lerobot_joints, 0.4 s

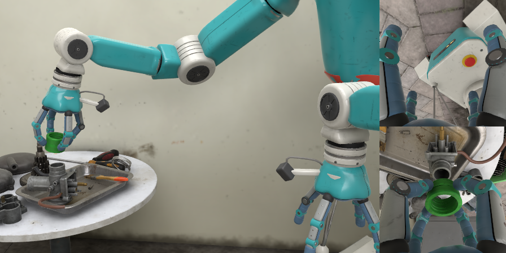R joints 33 48 9 78 34 -91 -8, 535 -585 148, 19 -17 -97, 98 3 18, 41, tips 0 -26 123, 28 0 122, 0 27 123, -27 0 122. L joints 77 10 -92 99 -124 81 20, 287 -40 67, -1 0 -100, 0 -100 0, 126, tips 0 73 123, 73 0 123, 0 -73 123, -73 0 123. Torso joints 113. Camera 831 262 396, -60 -76 -25, -78 62 0
{"right_j1.pos": 33.5, "right_j2.pos": 48.1, "right_j3.pos": 9.4, "right_j4.pos": 78.1, "right_j5.pos": 34.4, "right_j6.pos": -90.7, "right_j7.pos": -7.7, "right_grip.pos": 32, "right_thumb_x.pos": 0.0, "right_thumb_y.pos": -26.5, "right_thumb_z.pos": 122.6, "right_index_x.pos": 27.7, "right_index_y.pos": 0.0, "right_index_z.pos": 122.5, "right_middle_x.pos": 0.0, "right_middle_y.pos": 27.5, "right_middle_z.pos": 122.5, "right_ring_x.pos": -27.2, "right_ring_y.pos": 0.0, "right_ring_z.pos": 122.1, "left_j1.pos": 77.1, "left_j2.pos": 9.9, "left_j3.pos": -91.5, "left_j4.pos": 99.2, "left_j5.pos": -124.4, "left_j6.pos": 81.2, "left_j7.pos": 20.4, "left_grip.pos": 100, "left_thumb_x.pos": 0.0, "left_thumb_y.pos": 72.7, "left_thumb_z.pos": 123.1, "left_index_x.pos": 72.8, "left_index_y.pos": 0.0, "left_index_z.pos": 123.1, "left_middle_x.pos": 0.0, "left_middle_y.pos": -72.8, "left_middle_z.pos": 123.1, "left_ring_x.pos": -72.8, "left_ring_y.pos": 0.0, "left_ring_z.pos": 123.1, "t1.pos": 113.1}

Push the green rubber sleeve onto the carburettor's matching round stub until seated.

{"right_j1.pos": 32.7, "right_j2.pos": 47.1, "right_j3.pos": 9.0, "right_j4.pos": 76.5, "right_j5.pos": 33.7, "right_j6.pos": -88.1, "right_j7.pos": -8.1, "right_grip.pos": 20, "right_thumb_x.pos": 0.0, "right_thumb_y.pos": -22.3, "right_thumb_z.pos": 120.9, "right_index_x.pos": 21.6, "right_index_y.pos": 0.0, "right_index_z.pos": 120.6, "right_middle_x.pos": 0.0, "right_middle_y.pos": 20.8, "right_middle_z.pos": 120.0, "right_ring_x.pos": -22.0, "right_ring_y.pos": 0.0, "right_ring_z.pos": 120.5, "left_j1.pos": 77.1, "left_j2.pos": 9.9, "left_j3.pos": -91.5, "left_j4.pos": 99.2, "left_j5.pos": -124.4, "left_j6.pos": 81.2, "left_j7.pos": 20.4, "left_grip.pos": 100, "left_thumb_x.pos": 0.0, "left_thumb_y.pos": 72.7, "left_thumb_z.pos": 123.1, "left_index_x.pos": 72.8, "left_index_y.pos": 0.0, "left_index_z.pos": 123.1, "left_middle_x.pos": 0.0, "left_middle_y.pos": -72.8, "left_middle_z.pos": 123.1, "left_ring_x.pos": -72.8, "left_ring_y.pos": 0.0, "left_ring_z.pos": 123.1, "t1.pos": 113.2}
